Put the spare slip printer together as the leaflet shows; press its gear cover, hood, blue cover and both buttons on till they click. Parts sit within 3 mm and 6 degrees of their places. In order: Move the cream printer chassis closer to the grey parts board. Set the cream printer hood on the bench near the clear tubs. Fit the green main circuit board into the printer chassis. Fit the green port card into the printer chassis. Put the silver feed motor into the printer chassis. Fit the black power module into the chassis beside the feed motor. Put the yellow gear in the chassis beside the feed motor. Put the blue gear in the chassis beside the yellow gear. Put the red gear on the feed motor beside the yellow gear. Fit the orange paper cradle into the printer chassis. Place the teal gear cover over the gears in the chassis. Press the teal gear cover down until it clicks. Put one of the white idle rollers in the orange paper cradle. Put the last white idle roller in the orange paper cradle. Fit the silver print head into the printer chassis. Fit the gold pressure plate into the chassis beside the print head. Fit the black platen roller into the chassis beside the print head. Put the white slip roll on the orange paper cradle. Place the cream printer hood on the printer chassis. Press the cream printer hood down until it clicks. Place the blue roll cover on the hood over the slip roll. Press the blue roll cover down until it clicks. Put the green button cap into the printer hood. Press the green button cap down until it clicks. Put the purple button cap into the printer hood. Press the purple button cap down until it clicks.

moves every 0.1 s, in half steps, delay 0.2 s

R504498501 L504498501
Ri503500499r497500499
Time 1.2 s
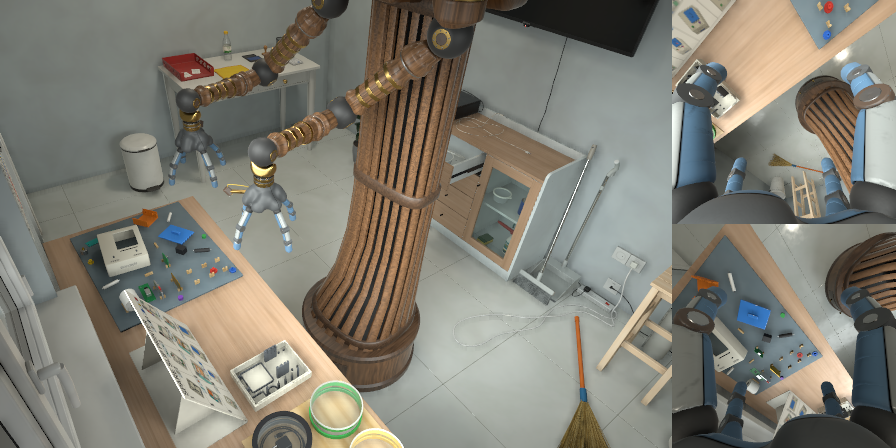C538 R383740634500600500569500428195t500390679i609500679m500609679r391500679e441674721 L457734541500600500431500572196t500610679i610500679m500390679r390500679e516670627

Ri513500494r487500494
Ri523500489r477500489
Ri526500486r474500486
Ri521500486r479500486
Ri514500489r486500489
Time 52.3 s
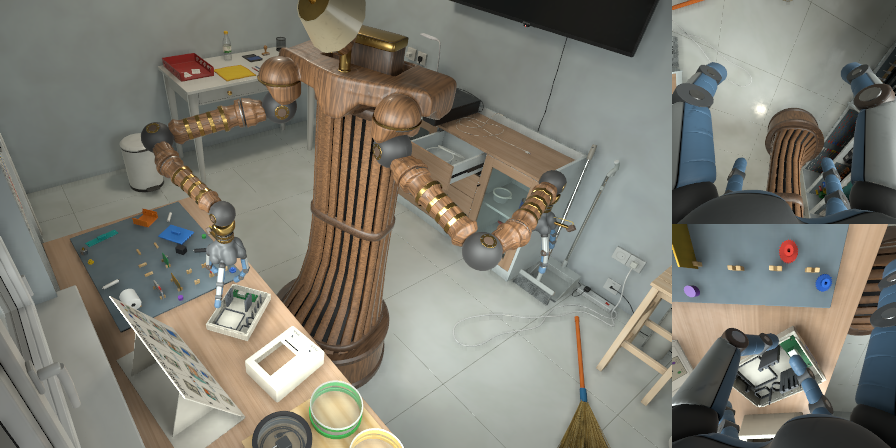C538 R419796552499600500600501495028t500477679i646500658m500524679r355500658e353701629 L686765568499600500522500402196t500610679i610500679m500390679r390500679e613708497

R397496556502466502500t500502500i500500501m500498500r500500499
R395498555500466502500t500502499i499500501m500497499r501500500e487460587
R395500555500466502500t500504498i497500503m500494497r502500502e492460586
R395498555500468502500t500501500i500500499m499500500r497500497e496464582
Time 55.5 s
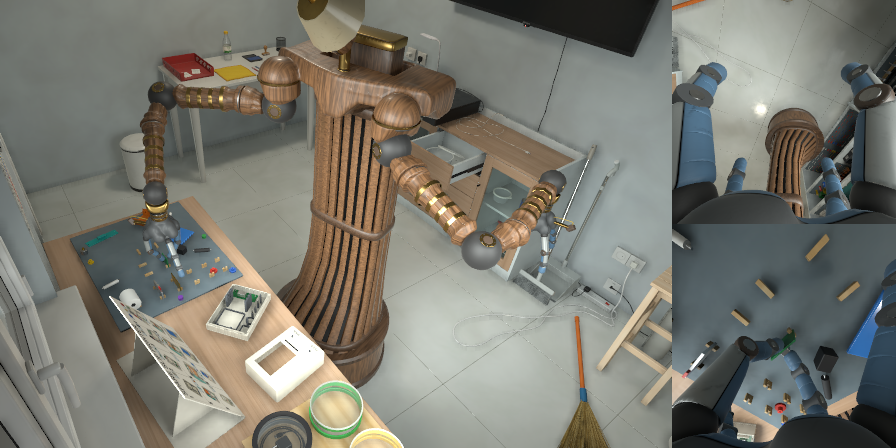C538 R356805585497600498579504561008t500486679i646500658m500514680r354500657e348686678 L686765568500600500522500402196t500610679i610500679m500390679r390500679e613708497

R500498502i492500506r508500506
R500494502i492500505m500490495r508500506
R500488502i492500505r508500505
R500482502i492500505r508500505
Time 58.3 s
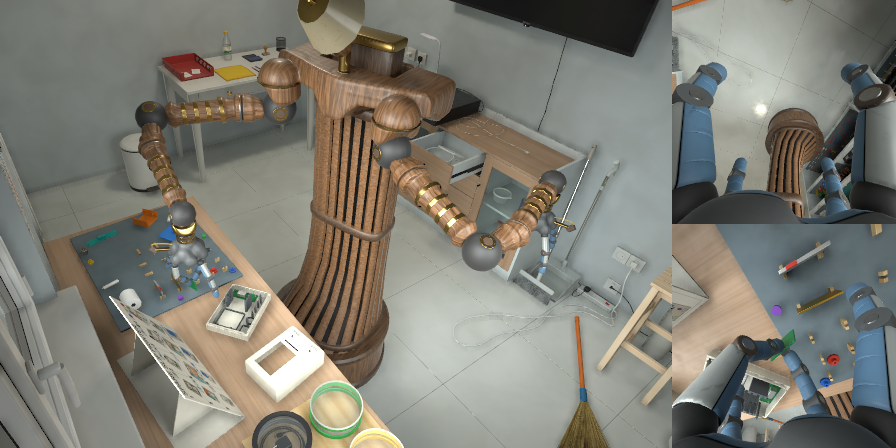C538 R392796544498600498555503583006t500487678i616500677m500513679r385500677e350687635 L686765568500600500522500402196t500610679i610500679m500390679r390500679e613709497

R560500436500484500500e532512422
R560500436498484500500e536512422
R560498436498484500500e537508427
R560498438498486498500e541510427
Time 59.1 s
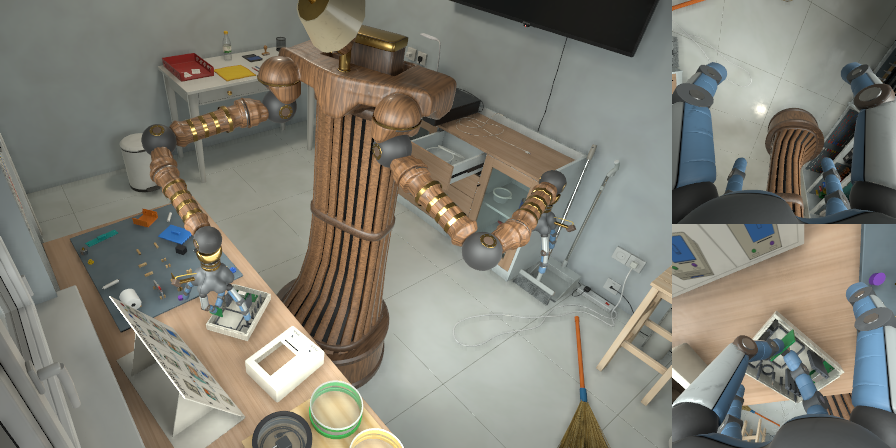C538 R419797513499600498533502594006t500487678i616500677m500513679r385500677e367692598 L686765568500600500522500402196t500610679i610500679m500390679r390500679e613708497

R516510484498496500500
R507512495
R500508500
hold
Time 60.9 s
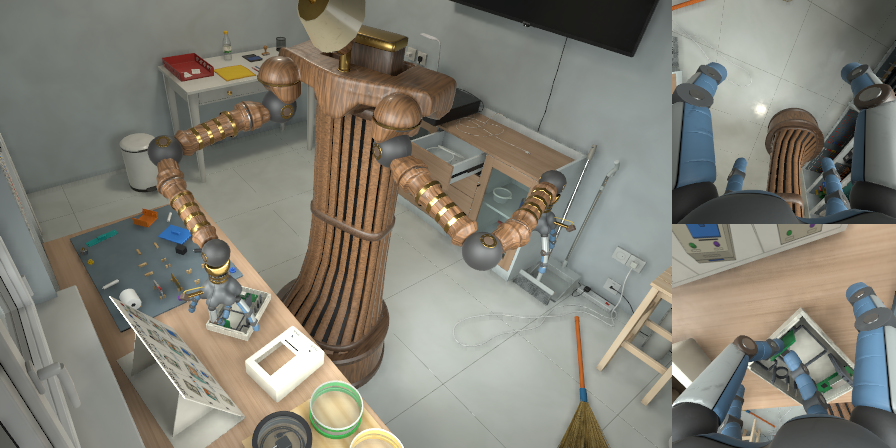C538 R423802508499600498530502595006t500487678i616500677m500513679r385500677e371696593 L686765568500600500522500402196t500610679i610500679m500390679r390500679e613708497

R500500502
R500504502e508496489
R500508502e507502491
R499510504e505506495
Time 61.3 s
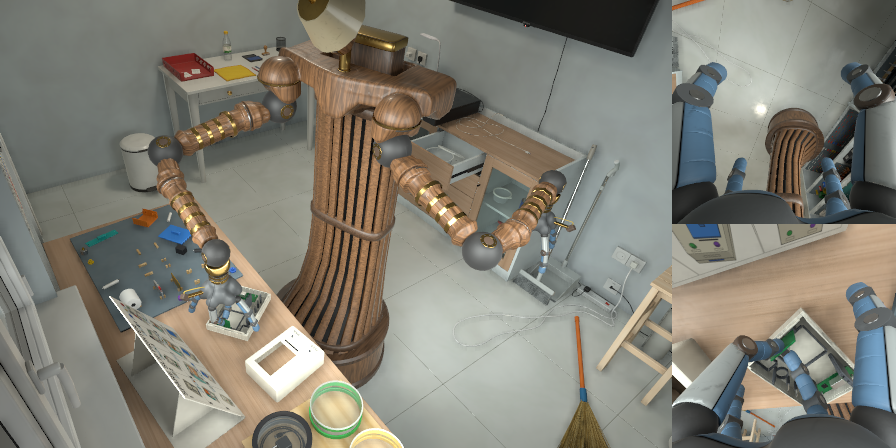C538 R423802508499600498530502595006t500487678i616500677m500513679r385500677e371696593 L686765568500600500522500402196t500610679i610500679m500390679r390500679e613708497

R499512504t500505497m500492496e505512497
Rt500502499m500497499
Rt500499500m500501500
Rt500499500
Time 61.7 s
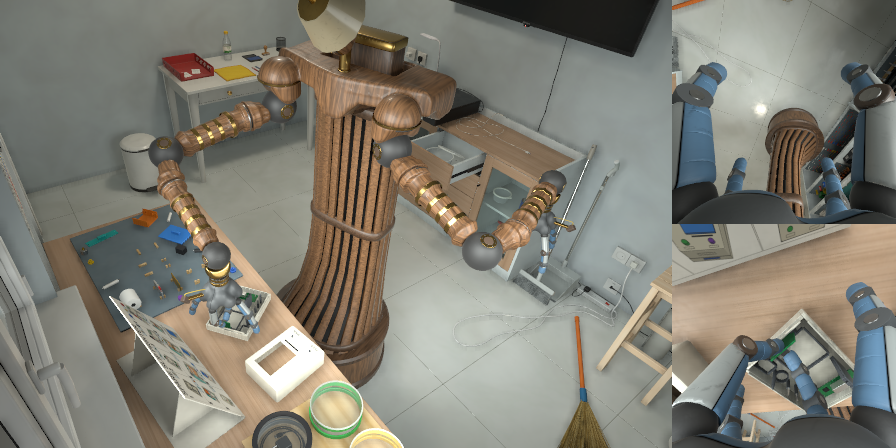C538 R424805508499600498530502595007t500487678i616500677m500513679r385500677e372697593 L686765568500600500522500402196t500610679i610500679m500390679r390500679e613708497

Rt500498500m500502500
Rt500498500m500502500
Rt500498500
Ri511500494m500502500r489500494
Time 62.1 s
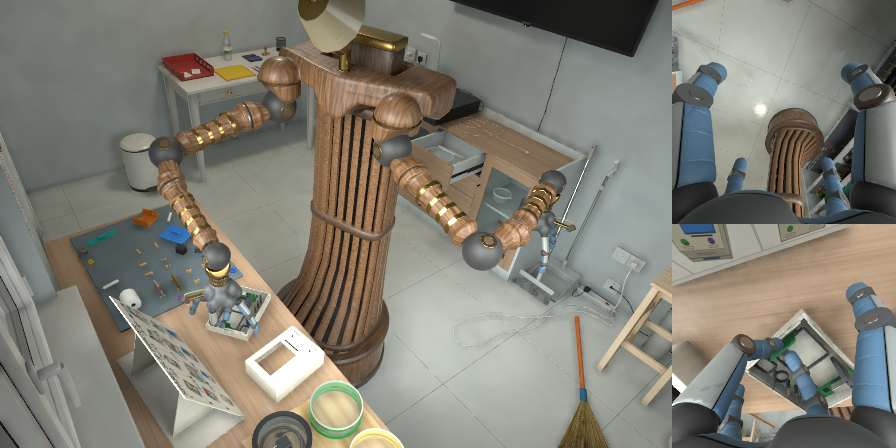C538 R424805508499600498530502595011t500485679i616500677m500515679r385500677e372697593 L686765568500600500522500402196t500610679i610500679m500390679r390500679e613708497

Ri519500490r483500491
Ri520500488r483500490
Ri516500489r484500490
R499490504i510500491r487500490
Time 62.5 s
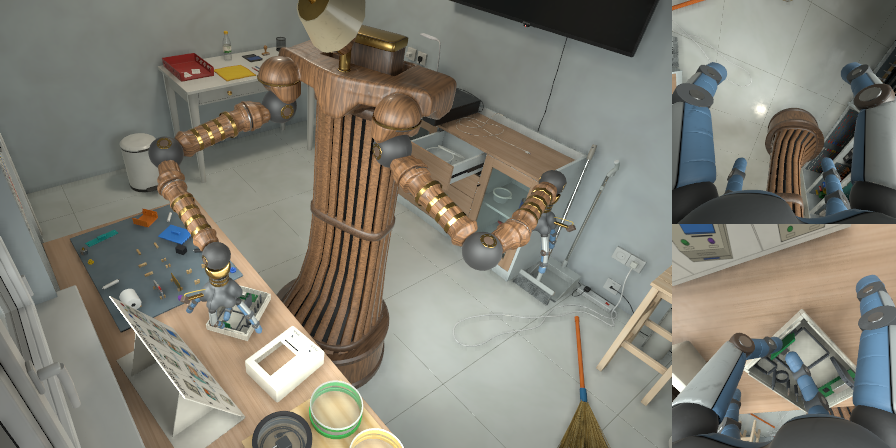C538 R424805508499600498530502595014t500483679i630500670m500517679r372500671e372697593 L686765568500600500522500402196t500610679i610500679m500390679r390500679e613708497

R497478504i511500490r489500492
R489468508i509500492
R475466519i507500494r496500497
R444470534i506500495e468476540
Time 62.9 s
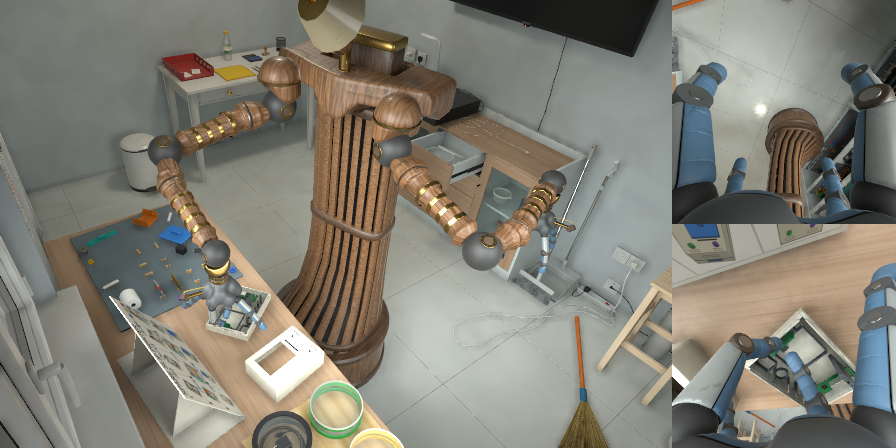C538 R423801509499600498530502595014t500483679i639500663m500517679r356500659e371696593 L686765568500600500522500402196t500610679i610500679m500390679r390500679e613708497

R416476548e457474558
R401484558e453480572
R394490563e454486580
R391494565e460492579
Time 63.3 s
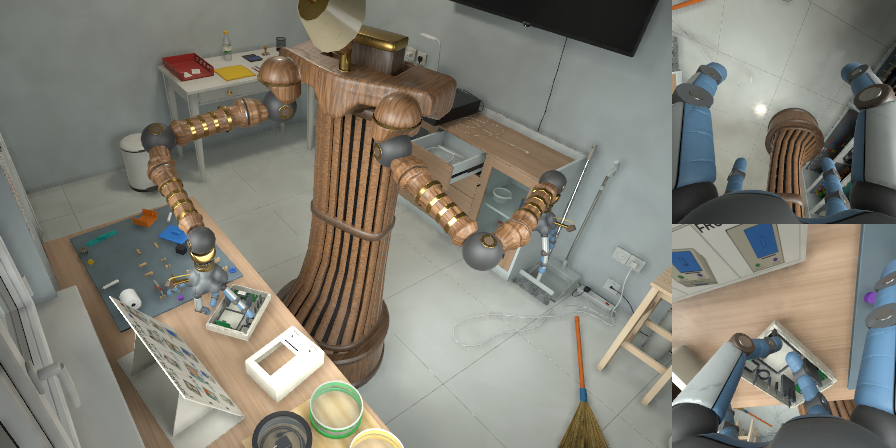C538 R409796517499600498530503595014t500483679i645500659m500517679r354500658e364691603 L686765568499600500522500402196t500610679i610500679m500390679r390500679e613708497

R391498565e464490582
R392500563e471492575
R394500561e475496575
R398498560e480494570
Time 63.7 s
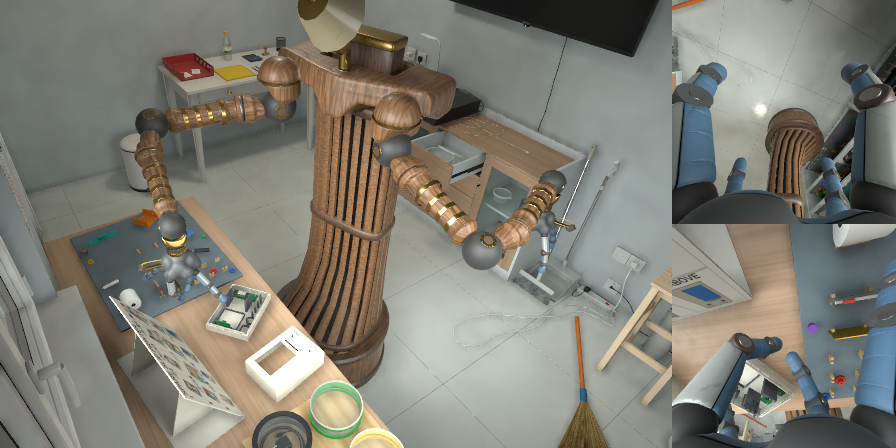C538 R385795531500600498530502595014t500483679i646500658m500517679r354500658e354687623 L686765568499600500522500402196t500610679i610500679m500390679r390500679e613708498

R405498557502508500500e485496560
R423498545502534502500e489498545
R440500536502562502500e493500531 Le494504497
R446500535502578500500e496502528
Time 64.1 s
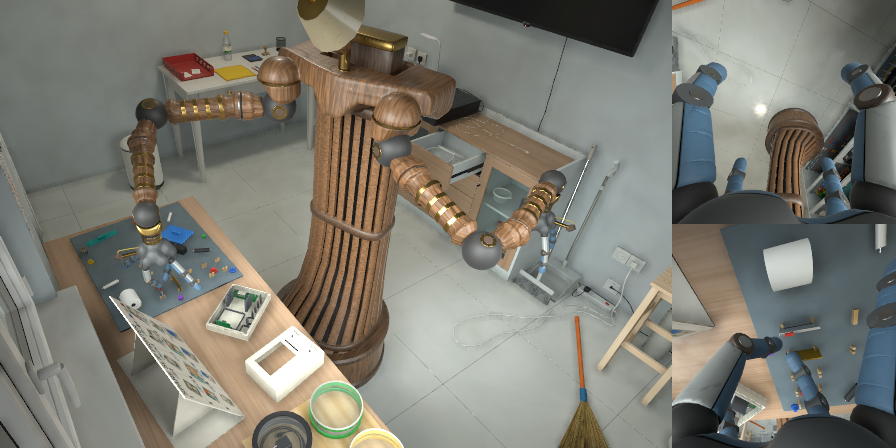C538 R363795543500600498536502593014t500483679i646500658m500517679r354500658e349686640 L686765568500600500522500402196t500610679i610500679m500390679r390500679e613708498

R442496534500582502500e496500528
R444502536502582500500e497504524
R442498534502582500500e497504522
R442498534500582500500e499504524
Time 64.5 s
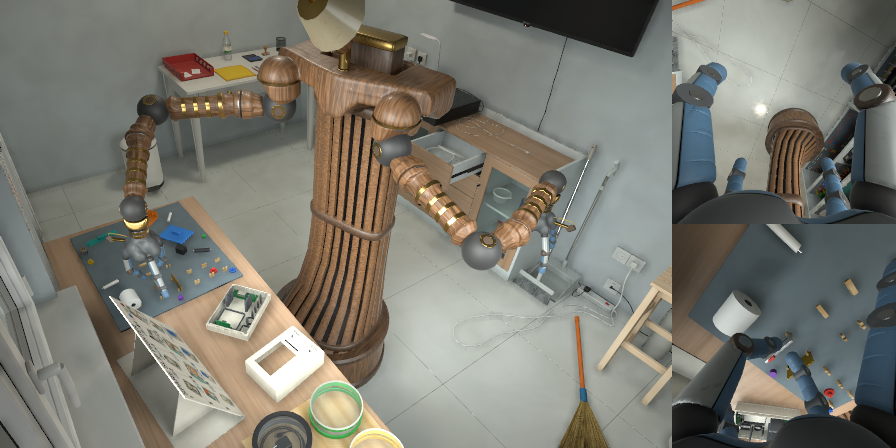C538 R349795552499600500587501550014t500483679i646500658m500517679r354500658e347686649 L686765568499600500522500402196t500610679i610500679m500390679r390500679e613709498

R442500534500584500500e498506526
R442498534502584500500e499504520
R442502536502582500500e499508520
R440496534502582500500e500506516
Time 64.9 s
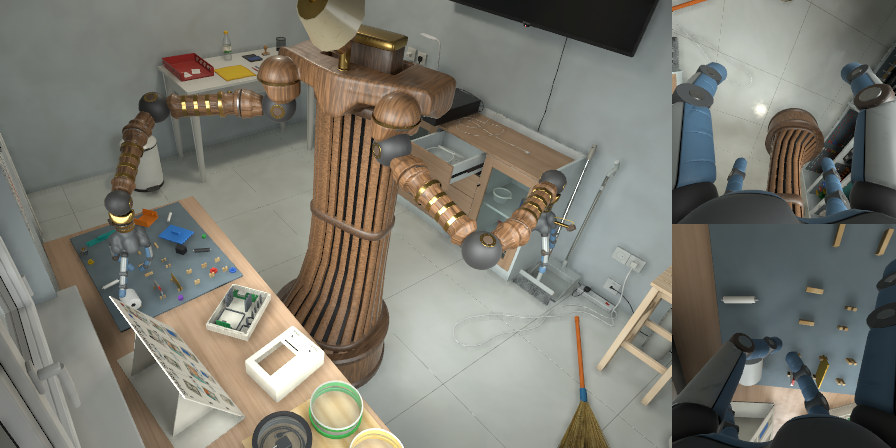C538 R337795558499600501600501495014t500483679i646500658m500517679r354500658e347686654 L686765568499600500522500402196t500610679i610500679m500390679r390500679e613708497

R442500534502582500500e500506514
R442500534500582500500e500504516
R444500536500582500500e500504516
R442498536500582500500e500506514
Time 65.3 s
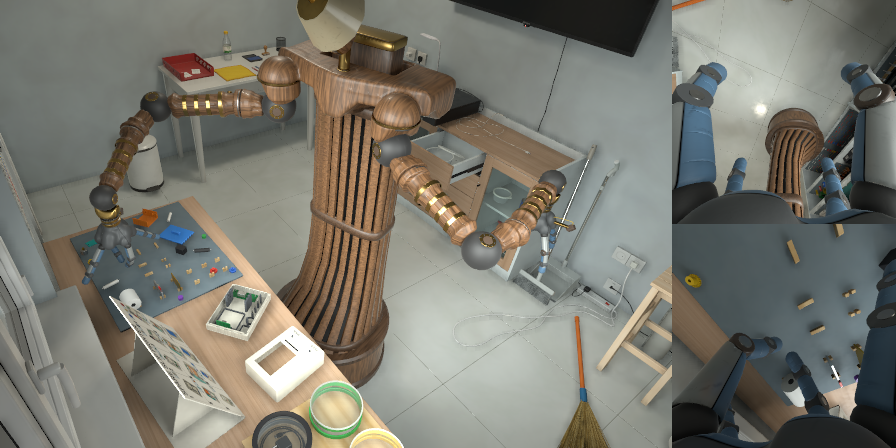C538 R324795566501600503576501435014t500483679i646500658m500517679r354500658e347688659 L686765568500600500522500402196t500610679i610500679m500390679r390500679e613708498

R442498536500582500500e500510514
R442500534500582500500e501508510
R444500534500582500500e501508510
R444498534500582500500e501504508
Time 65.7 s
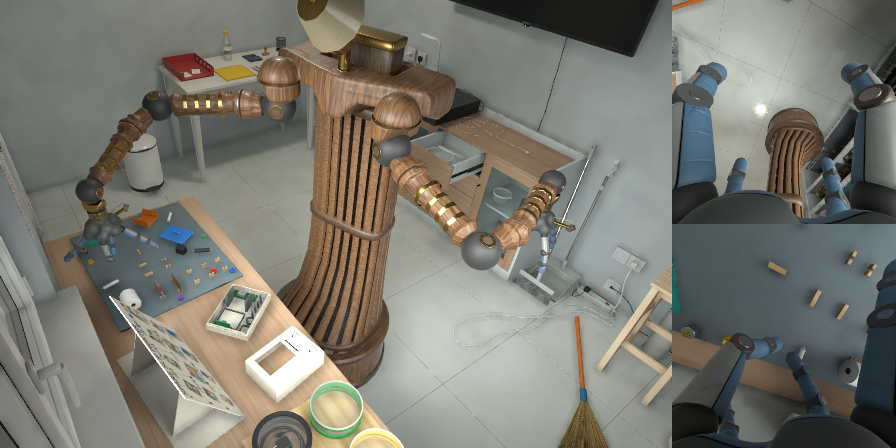C538 R311795573503600501522501402014t500483679i646500658m500517679r354500658e347689663 L686765568500600500522500402196t500610679i610500679m500390679r390500679e613709498

R444500536498582500500e501506510
R442498536498582500500e501504508
R444502536500582500500
R444502534500582500500
